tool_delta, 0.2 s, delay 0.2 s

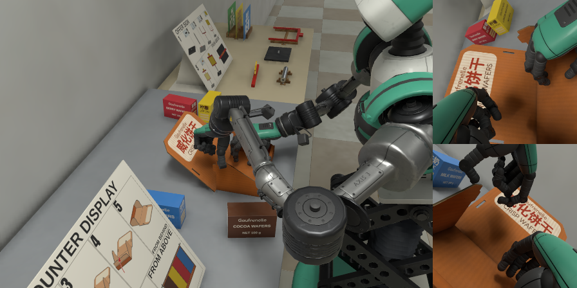R 75 658 914, -38 92 0, -92 -38 3, 27, tips 15 27 124, 21 69 125, 4 68 126, -13 69 122, -27 71 109. L -8 597 821, -8 99 -12, 35 -8 -93, 28, tips 17 -17 107, 16 -77 107, 6 -44 74, -10 -41 66, -21 -39 60. Base. Camera 683, 0 55 83, 100 1 0

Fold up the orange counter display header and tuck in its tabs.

R499496511501499500522t499478502i500500500m500500500r500500500l500500500 L457464428498500493501t500500499i500500500m500500500l500500500 B500500500
